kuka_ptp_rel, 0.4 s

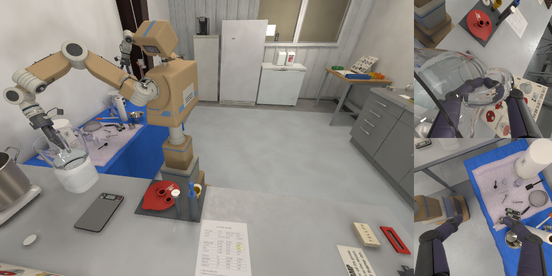R joints 122 23 -101 63 -84 37 154, 493 -186 448, 12 37 -92, 95 -32 0, 75, tips 0 -46 146, 0 45 147. L joints 131 7 122 88 26 69 108, 254 575 374, -49 10 -86, -63 64 44, 0, tips 0 7 146, 0 -8 146. Torso joints 666. Base. Camera -505 991 807, 22 -80 -56, -97 -26 -1

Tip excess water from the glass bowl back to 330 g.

R: GRIP(74.1)
L: GRIP(0.2)
L: SET_thumb({thumb_x 0.0, thumb_y 1.1, thumb_z 1.0})
L: SET_index({index_x 0.0, index_y 1.0, index_z -1.0})
